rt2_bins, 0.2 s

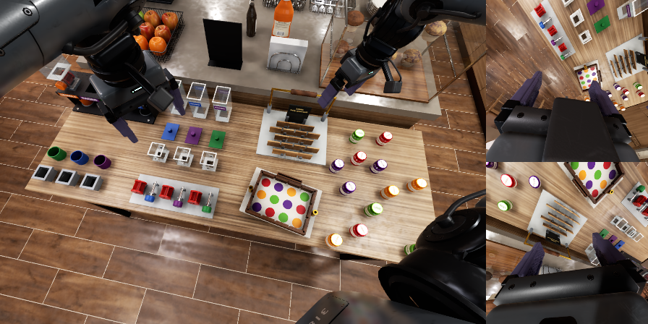R 380 -487 1126, 12 13 -98, 8 99 14, 94. L 508 -50 1244, 0 0 -100, 0 -100 0, 94. Base. Camera 207 -36 1605, 32 -24 -91, -60 -80 0

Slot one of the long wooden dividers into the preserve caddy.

0 126 116 102 134 124 130 0 128 128 128 128 128 128 0 128 128 128
